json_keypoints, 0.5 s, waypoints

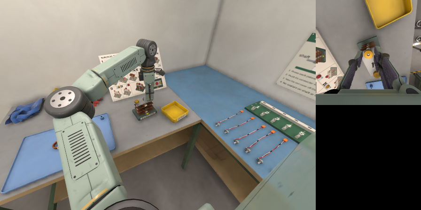R 723 -285 923, 0 0 -100, -94 33 0, 31. Base. Camera 228 -44 1317, 65 -39 -65, -52 -86 0
{"arm": {"points": [722.8, -284.5, 1042.9, 747.4, -293.1, 922.9, 699.2, -276.0, 922.8]}, "base": [0.0, 0.0, 0.000]}

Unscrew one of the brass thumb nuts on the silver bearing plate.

{"arm": {"points": [722.0, -285.9, 1043.1, 723.0, -311.2, 923.0, 722.5, -260.1, 923.1]}, "base": [-0.1, 0.0, 0.000]}
